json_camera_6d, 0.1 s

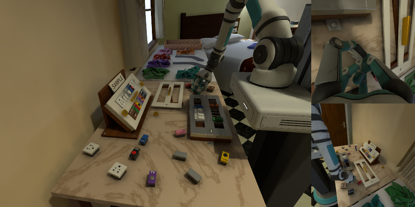R 271 -88 1091, -46 84 29, -33 -47 82, 33, tips 0 -40 147, -20 7 91, 9 12 147, -10 16 148, 14 4 117. Base. Camera 1294, -5 -86 -51
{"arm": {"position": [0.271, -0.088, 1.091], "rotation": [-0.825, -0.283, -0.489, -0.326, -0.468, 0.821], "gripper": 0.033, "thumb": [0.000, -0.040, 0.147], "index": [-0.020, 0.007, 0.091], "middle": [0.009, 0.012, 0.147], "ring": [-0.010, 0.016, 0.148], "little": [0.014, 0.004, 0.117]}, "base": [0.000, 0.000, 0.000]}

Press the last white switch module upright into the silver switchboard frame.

{"arm": {"position": [0.271, -0.088, 1.092], "rotation": [-0.825, -0.283, -0.489, -0.326, -0.468, 0.821], "gripper": 0.019, "thumb": [0.000, -0.035, 0.146], "index": [-0.020, 0.007, 0.093], "middle": [0.008, 0.011, 0.147], "ring": [-0.010, 0.010, 0.146], "little": [0.018, 0.006, 0.112]}, "base": [0.000, 0.000, 0.000]}
